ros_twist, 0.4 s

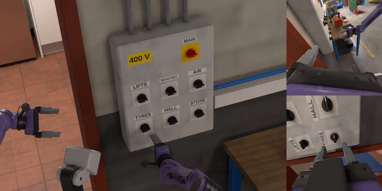R 654 53 1182, 70 71 -2, -3 1 -100, 51. L 436 369 1358, 64 -70 -32, -75 -50 -42, 94. Camera -711 -709 2499, 71 41 -57, 45 -89 -8

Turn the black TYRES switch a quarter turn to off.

right_twist: {linear: {x: 0.003, y: 0.008, z: -0.002}, angular: {x: 0.00, y: -0.01, z: 0.00}}
right_gripper: {position: 0.051}
left_twist: {linear: {x: 0.000, y: 0.000, z: 0.000}, angular: {x: 0.00, y: 0.00, z: 0.00}}
left_gripper: {position: 0.094}
